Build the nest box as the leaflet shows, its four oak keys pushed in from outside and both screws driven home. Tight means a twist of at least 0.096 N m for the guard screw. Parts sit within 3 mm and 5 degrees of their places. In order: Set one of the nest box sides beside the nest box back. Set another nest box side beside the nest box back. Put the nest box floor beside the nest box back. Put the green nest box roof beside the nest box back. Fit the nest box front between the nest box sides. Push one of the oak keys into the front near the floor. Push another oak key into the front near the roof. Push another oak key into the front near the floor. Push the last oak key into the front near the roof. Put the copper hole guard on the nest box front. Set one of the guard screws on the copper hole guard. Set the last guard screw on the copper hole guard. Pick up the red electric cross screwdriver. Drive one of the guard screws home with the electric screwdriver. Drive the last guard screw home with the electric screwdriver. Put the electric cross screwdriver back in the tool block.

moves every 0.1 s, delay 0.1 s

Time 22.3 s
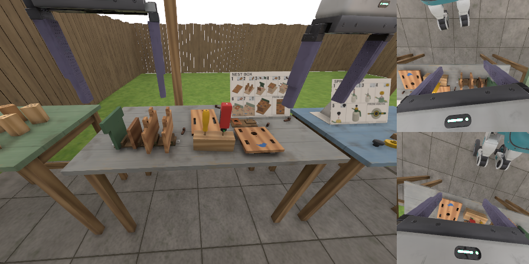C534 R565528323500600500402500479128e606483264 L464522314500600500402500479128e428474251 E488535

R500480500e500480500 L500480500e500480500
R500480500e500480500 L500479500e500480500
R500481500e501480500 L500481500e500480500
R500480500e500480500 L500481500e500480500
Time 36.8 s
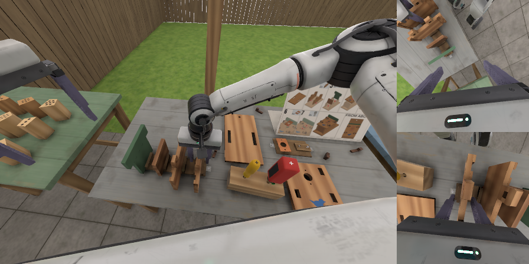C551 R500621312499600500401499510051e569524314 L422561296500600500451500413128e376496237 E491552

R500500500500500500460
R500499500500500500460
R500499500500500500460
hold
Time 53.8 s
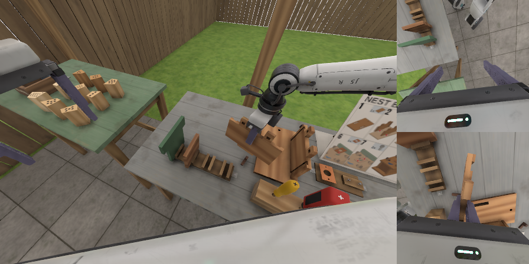C551 R553611329499600500574501567015e615520291 L422561296500600500451500413128e376496237 E491552

R514502504500519499500
R514502504500519499500
R514502504500519500500
R514502504500519500500
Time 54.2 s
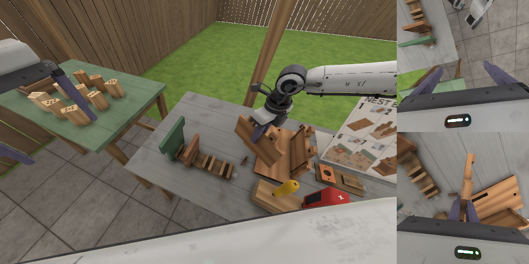C551 R560612331500600500590500544015e618521288 L422561296500600500451500413128e376496237 E491552

R514502504500519500500
R514502504500519500500e507508493
R514502504500518500500
R515502505500518499500
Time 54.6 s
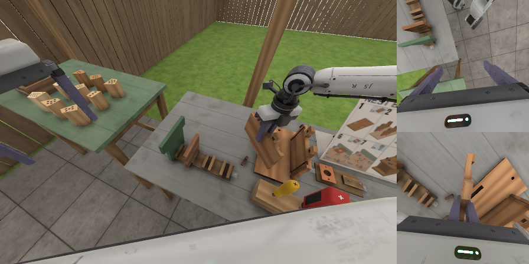C551 R565613333500600500598500519015e620523286 L422561296500600500451500413128e376496237 E491552

R514502505501519499500
R514502504501519500500
R514502504500519500500
R514502504500519500500
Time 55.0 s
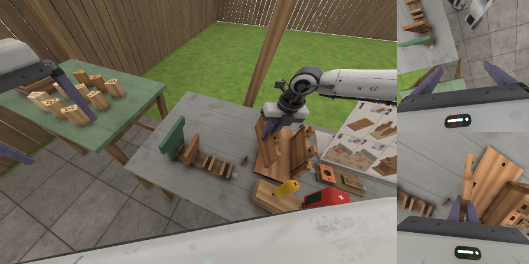C551 R572615335500600501599500487015e623525283 L422561296500600500451500413128e376496237 E491552

R514502504500518500500
R511501504500514500500
R507501502500510500500
R503500501
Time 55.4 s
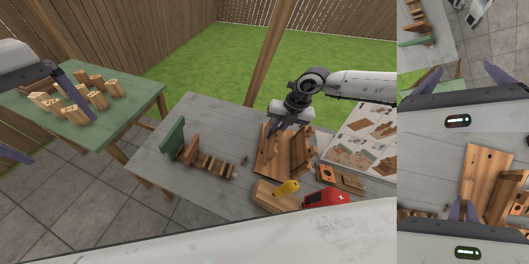C551 R577616337500600500593500463015e624526281 L422561296500600500451500413128e376496237 E491552

hold
R500499500500500500500
hold
R500500500
R500502500
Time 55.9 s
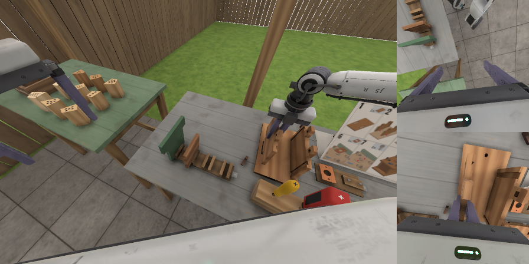C551 R578616337500600501592500461015e624526281 L422561296500600500451500413128e376496237 E491552

R500504500
R500505499
R500505499
R499505499
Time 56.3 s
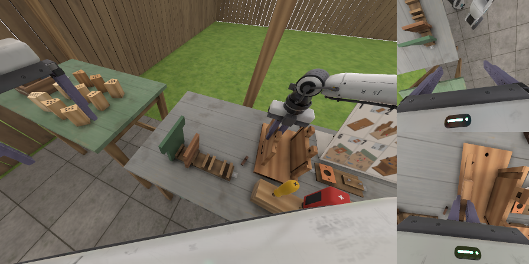C551 R578618336500600500592500461015e624527281 L422561296500600500451500413128e376496237 E491552

R500505500
R500505500
R500505500
R500505500
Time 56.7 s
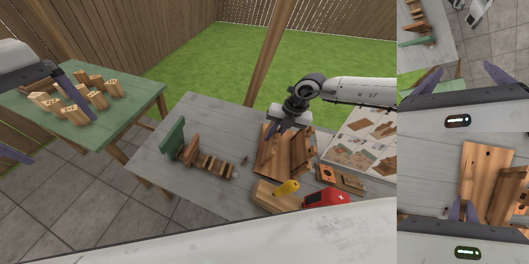C551 R578620336500600500592500461015e623527281 L422561296500600500451500413128e376496237 E491552

R500505500
R500505500
R500503500
hold
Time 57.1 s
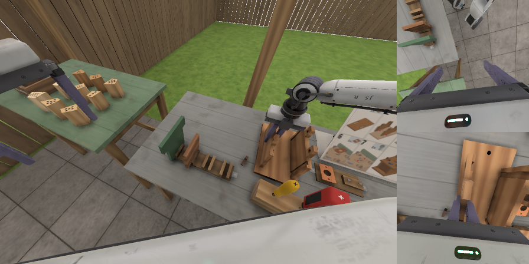C551 R578622337500600500592500461015e623528282 L422561296500600500451500413128e376496237 E491552

hold
R500501500500500500529
hold
hold
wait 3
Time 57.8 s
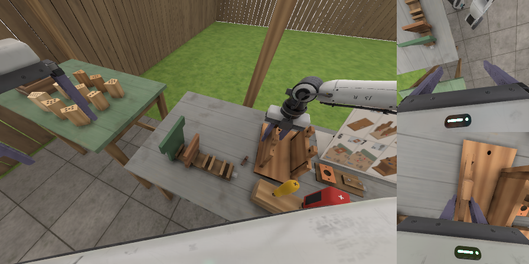C551 R578623337500600500592500461044e623528282 L422561296500600500451500413128e376496237 E491552

hold
hold
hold
hold
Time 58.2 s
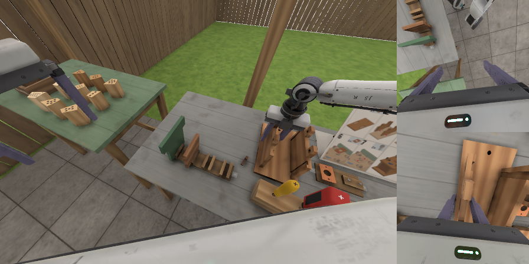C551 R578623337500600500592500461044e623528282 L422561296500600500451500413128e376496237 E491552

hold
hold
hold
R500491500
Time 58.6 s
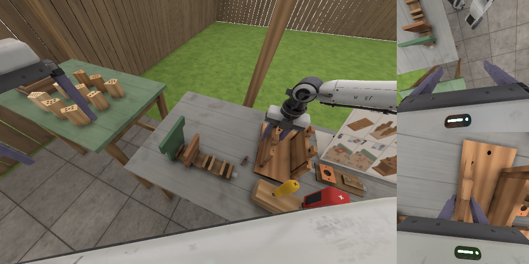C551 R578623337500600500592500461044e623528282 L422561296500600500451500413128e376496237 E491552

R500482500e501491497
R499473500e501491497
R500468500e503492494
R500466500
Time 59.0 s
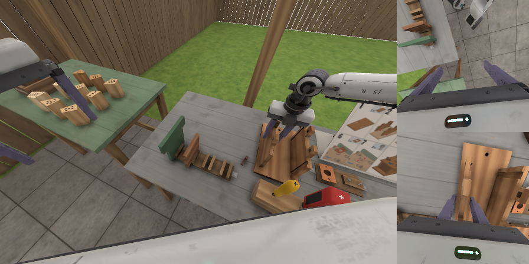C551 R578614337500600501592500461044e624525280 L422561296500600500451500413128e376496237 E491552

R499465499
R495465500
R488468499
R472479496
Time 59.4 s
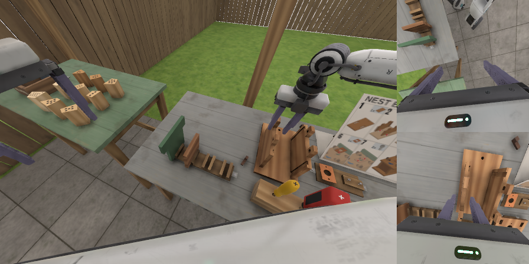C551 R577600336500600501592500461044e625522279 L422560296500600500451500413128e376496237 E491552

R456492494
R449501493e476486527
R448505493499500500500
R449506493
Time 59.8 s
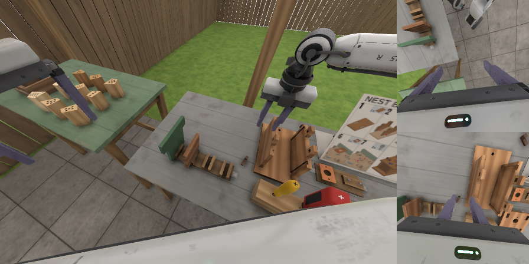C551 R558595334501600500592500461044e615516290 L422561296500600500451500413128e376496237 E491552

R449507493
R449507493
R449507493
R449507493e460496523
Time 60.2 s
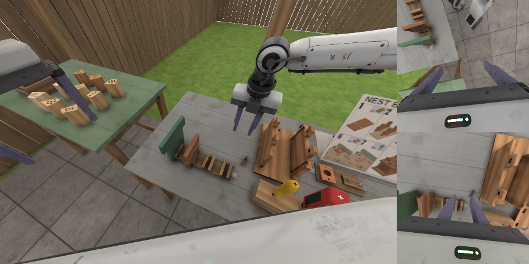C551 R535599330501600500592499461044e599515301 L422561296500600500451500413128e376496237 E491552

R450507493e458495520
R450507493
R449507493500501501500
R449507494
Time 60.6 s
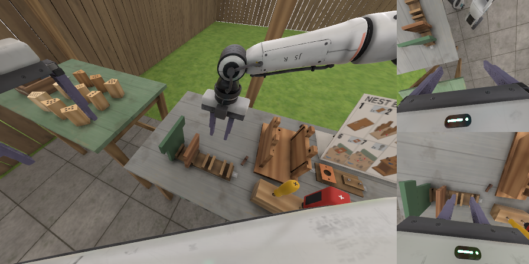C551 R513601327501600500592499460044e580514310 L422560296500600500451500413128e376496237 E491552

R452507494
R463507495
R475507497
R487505499
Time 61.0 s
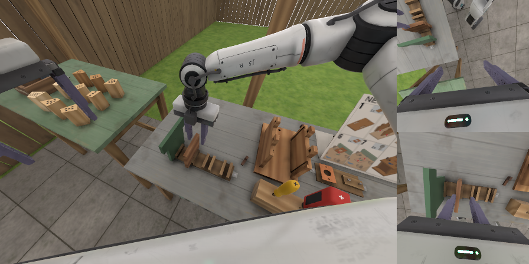C551 R494605324501600499592499460044e564516313 L423561296500600500451500413128e376496237 E491552

hold
hold
hold
hold
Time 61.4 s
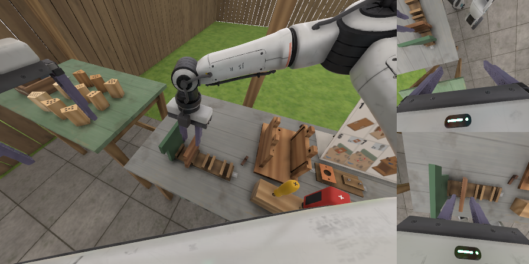C551 R492606324500600500592500460044e563517313 L422560296500600500451500413128e376496237 E491552

R500509500
R500520500
R500531500
R500536500
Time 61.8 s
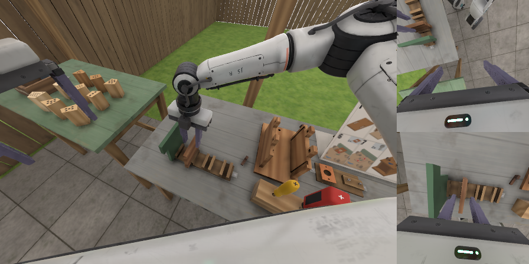C551 R492611324500600500592500460044e562521314 L422560296500600500451500413128e376496237 E491552

R501531500
R500521500501499500500
R500510500
R500503500500500500500
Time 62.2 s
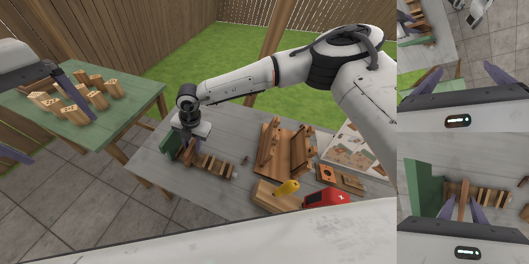C551 R492623324500600500592500461044e561526314 L422560296500600500451500413128e376496237 E491552

hold
R500500500500500500460
R500500500500500500460
R500500500500500500460
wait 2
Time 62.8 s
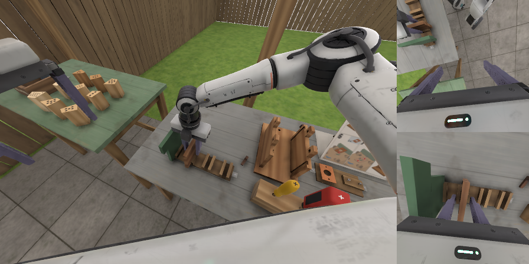C551 R492623324500600500592500460044e561526314 L422561296500600500451500413128e376496237 E491552

hold
R500500500500500500460
R500500500500500500480
hold
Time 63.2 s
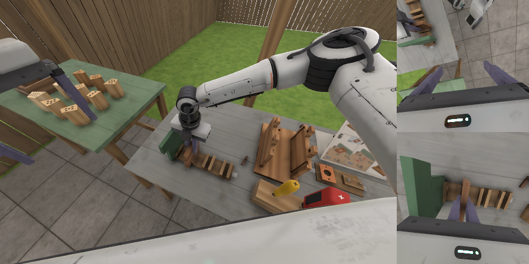C551 R492623324500600500592500460015e561526314 L422561296500600500451500413128e376496237 E491552

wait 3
R500491500
R500480500
R500470500
R501464501500502500500e504479497
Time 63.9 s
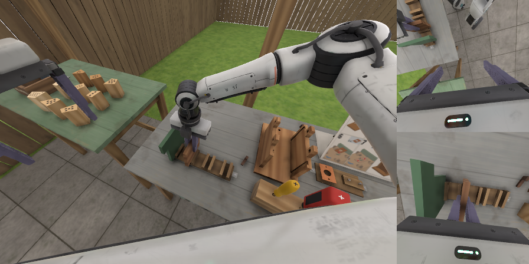C551 R492616324500600500592500460015e562522314 L422560296500600500451500413128e376496237 E491552

R504464507500507500500e506478496
R507466514500512500500
R509467518500516500500
R510466520500517500500
